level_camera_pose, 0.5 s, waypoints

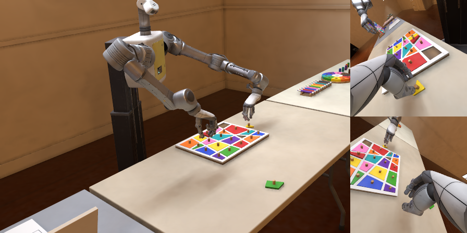R 100 705 1597, 0 100 1, 92 0 38, 23, tips 15 31 134, 26 70 135, 7 70 135, -11 43 71. L 391 826 2085, 0 100 0, 67 0 74, 24, tips 15 -30 135, 25 -70 136, 6 -70 135, -11 -43 71. Base. Camera 892, -2 35 93, 100 7 0
R525676649500600501592500538023t500500500i500500500m500500500r500500500 L598706771500600500567500574024t500500500i500500500m500500500r500500500 B500500500

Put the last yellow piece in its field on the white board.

R525675647500600500593500536023t500501500r500500499 L598709771500600500569500572023
